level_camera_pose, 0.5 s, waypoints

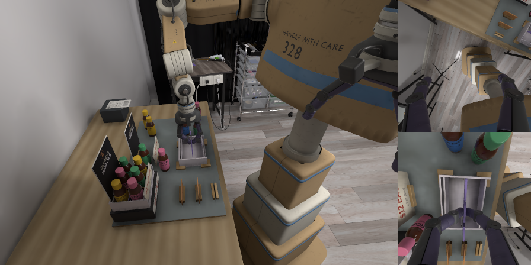R -52 508 578, 4 100 0, 100 -4 9, 0, tips 0 -8 145, 0 6 146. L 233 215 247, 0 100 0, -47 0 88, 126, tips 0 75 146, 0 -74 147. Base. Camera 591, -3 63 78, 100 4 0
R487627394504600500600496509000t500500500i500500500 L558554312500600500453500588126t500500500i500500500 B500500500

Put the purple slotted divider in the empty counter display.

R487629394503600506600496508000t500511495i500482491
